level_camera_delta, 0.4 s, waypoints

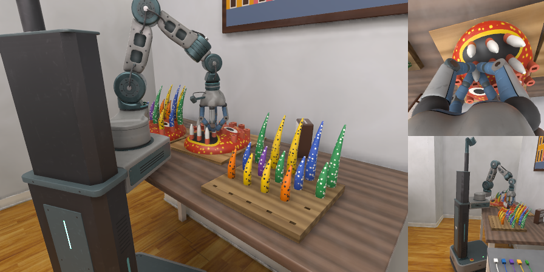R 32 293 991, 1 100 3, 14 -3 99, 12, tips 0 -14 156, 15 0 157, 0 16 156, -16 0 156. Base. Camera 1203, -1 32 95, 100 3 0

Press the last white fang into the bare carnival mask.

R501498500500500500505t500498500i501500499m500501500r499500499 B500500500
